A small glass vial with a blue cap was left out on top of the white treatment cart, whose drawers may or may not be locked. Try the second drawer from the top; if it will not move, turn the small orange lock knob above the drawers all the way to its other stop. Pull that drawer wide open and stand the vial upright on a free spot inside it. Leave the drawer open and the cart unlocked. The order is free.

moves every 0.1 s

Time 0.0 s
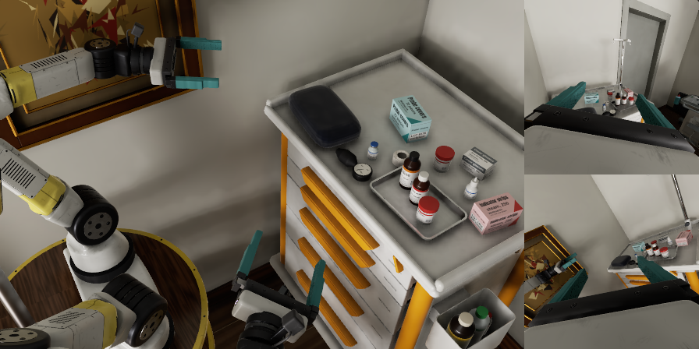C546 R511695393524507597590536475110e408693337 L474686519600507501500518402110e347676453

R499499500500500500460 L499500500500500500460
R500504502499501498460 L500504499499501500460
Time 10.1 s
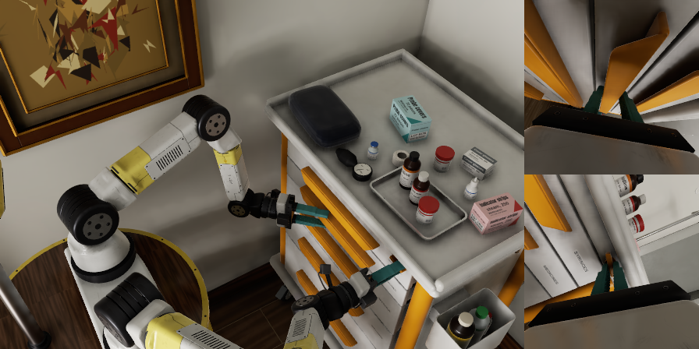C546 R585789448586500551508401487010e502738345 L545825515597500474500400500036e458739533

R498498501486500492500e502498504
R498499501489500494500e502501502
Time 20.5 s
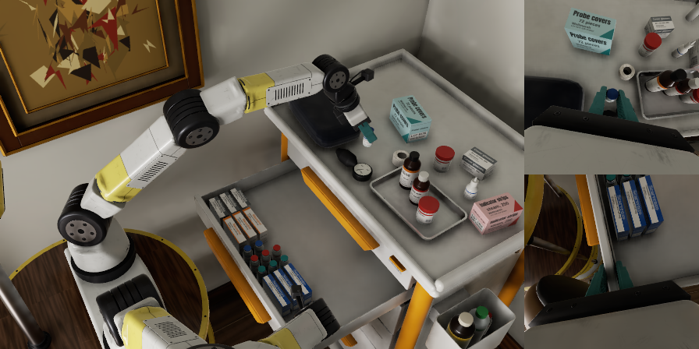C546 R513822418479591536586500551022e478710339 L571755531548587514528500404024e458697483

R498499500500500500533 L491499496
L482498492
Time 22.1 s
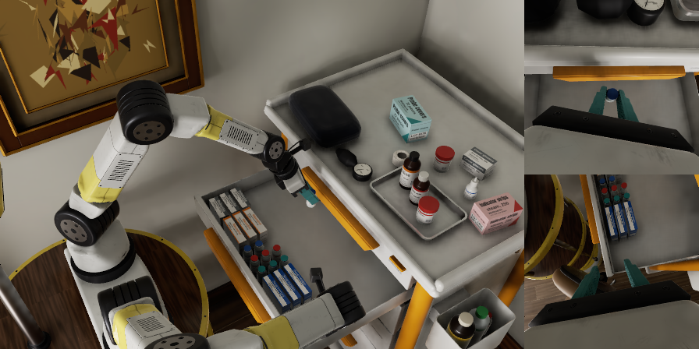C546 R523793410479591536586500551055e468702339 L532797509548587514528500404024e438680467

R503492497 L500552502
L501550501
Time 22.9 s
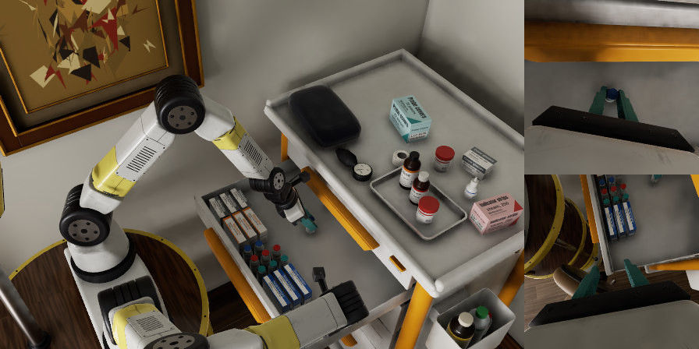C546 R523792410479591536586500551055e468702339 L533825510548587514528500404024e451693490

L499506501
hold
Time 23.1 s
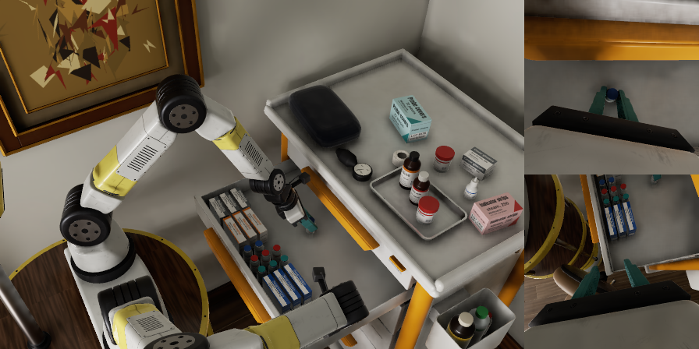C546 R523792410479591536586500551055e468702339 L533826510548587514527500404024e452694491

hold
L499500500500500500531
hold
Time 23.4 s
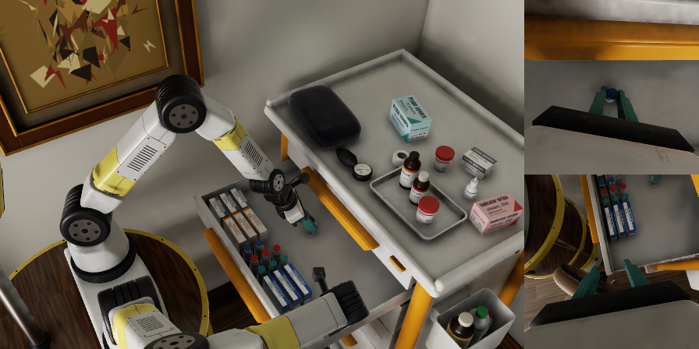C546 R523792410479591536586500551055e468702339 L533826510548587514528500404024e452694491

hold
hold
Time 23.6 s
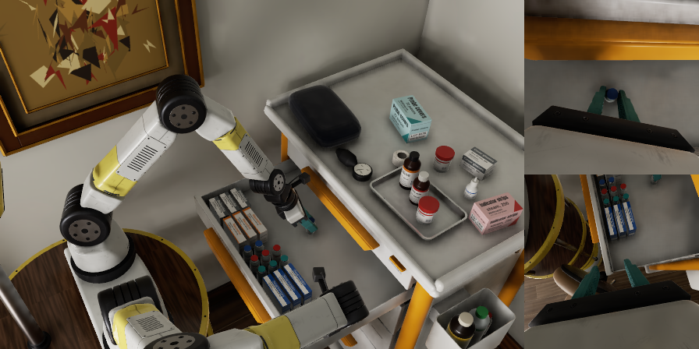C546 R523792410479591536586500551055e468702339 L533826510548587514527500404038e452694491

hold
hold
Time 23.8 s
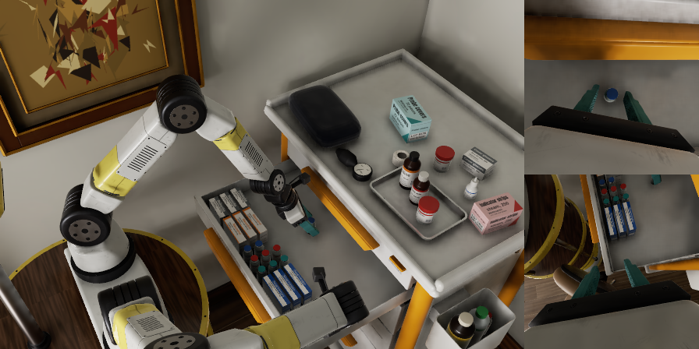C546 R523792410479591536586500551055e468702339 L533826510548587514527500404055e452694491

L497495500
R499499500 L493488499
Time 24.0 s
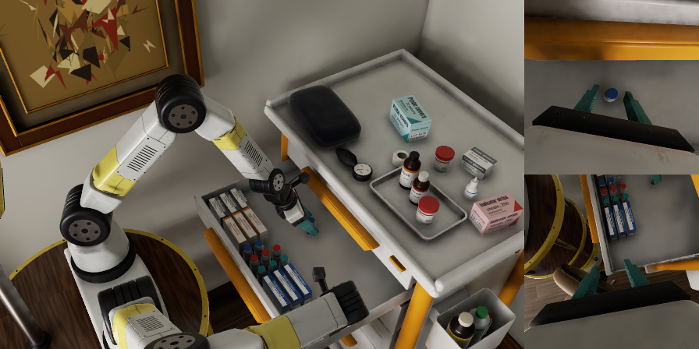C546 R523792410479591536586500551055e468702339 L533825510548587514527500404055e452693491

L489479498
L487471497
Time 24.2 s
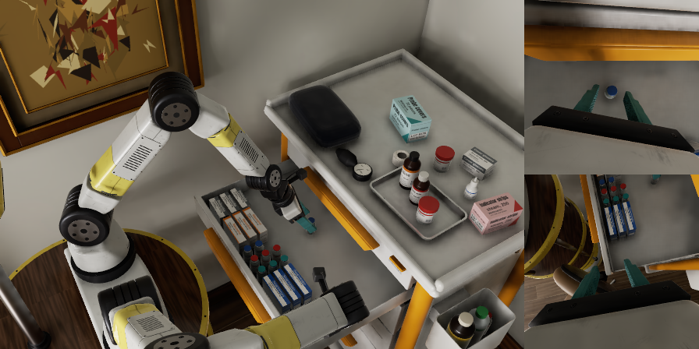C546 R523792410479591536586500551055e468702339 L530820509548587514528500404055e448690488

L486463497
L486456497
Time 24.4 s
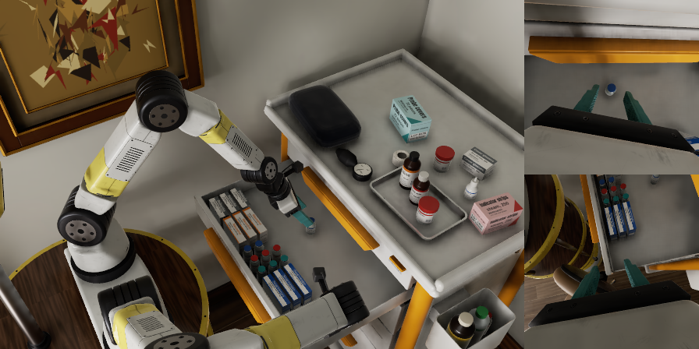C546 R523792410479591536586500551055e468702339 L528811508548586514527500404055e443685482

L487452497e472479463
L487452497e471482467
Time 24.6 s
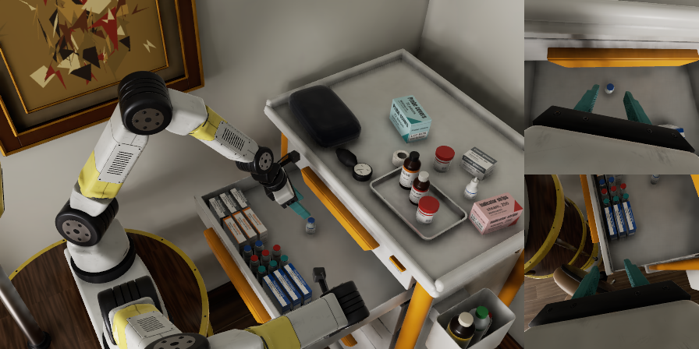C546 R523792410479591536586500551055e468702339 L525800507549586514527500404055e437680475

L488459499e476487473
L492470499e484492482
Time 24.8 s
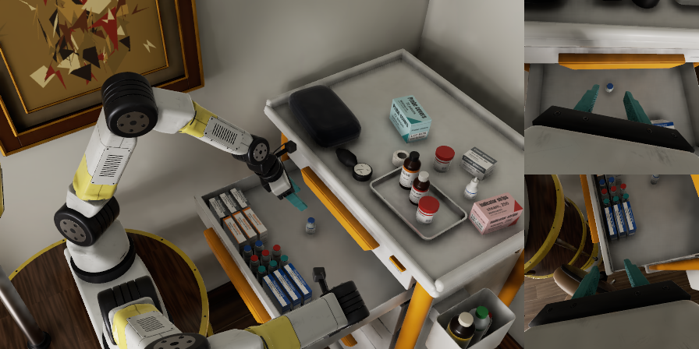C546 R523792410479591536586500551055e468702339 L523792507548586514527500404055e430676469

L495483500e492497490
L497493501500500500500e499500495
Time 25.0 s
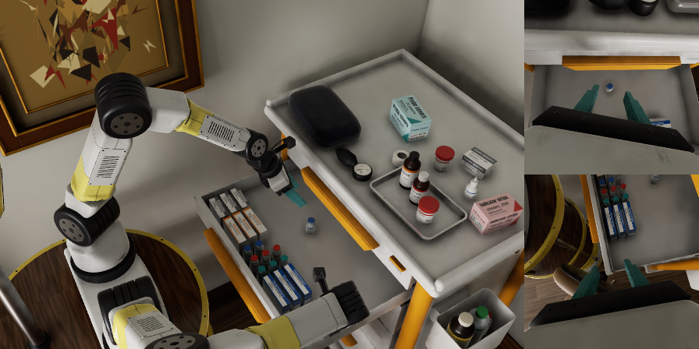C546 R523792410479591536586500551055e468702339 L522789507548587514527500404055e428675467

hold
L499500500
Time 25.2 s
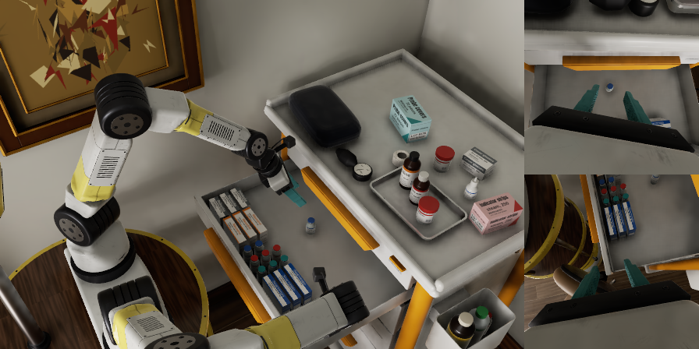C546 R523792410479591536586500551055e468702339 L522789507548587514527500404055e428675466

hold
hold
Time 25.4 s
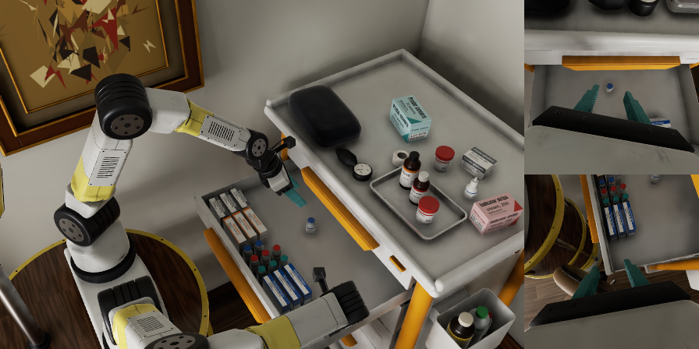C546 R523792410479591536586500551055e468702339 L522789507548587514527500404055e428675466

hold
L499499500
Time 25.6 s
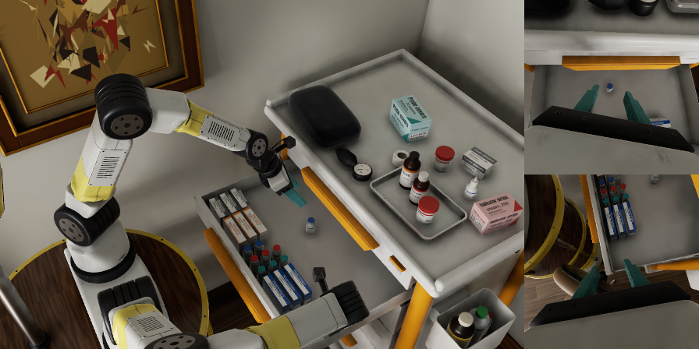C546 R523792410479591536586500551055e468702339 L522789507548587514527500404055e428675466

hold
hold
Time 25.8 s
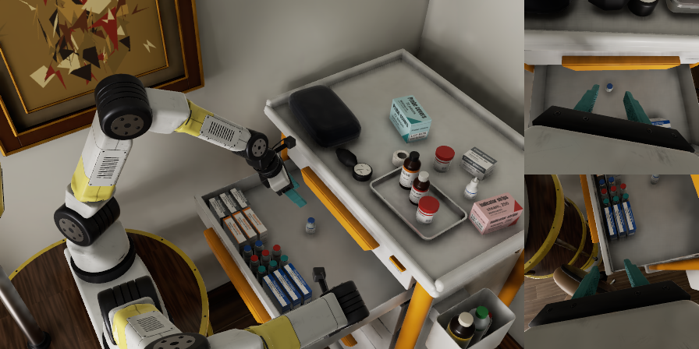C546 R523792410479591536586500551055e468702339 L522789507548587514527500404055e428675466

hold
hold
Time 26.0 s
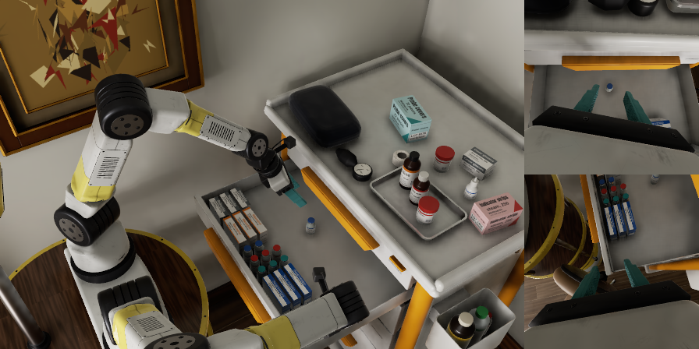C546 R523792410479591536586500551055e468702339 L522789507548587514527500404055e428675466

done
